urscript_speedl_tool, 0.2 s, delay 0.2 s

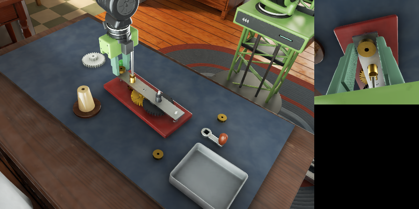R -89 536 650, 0 100 0, 67 0 74, 33. Camera 606, 4 73 69, 100 -5 0

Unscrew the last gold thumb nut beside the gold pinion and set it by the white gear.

speedl(in_tool([0.000, 0.000, 0.000, 0.00, 0.00, 1.51]), a=5)
rq_move(175)
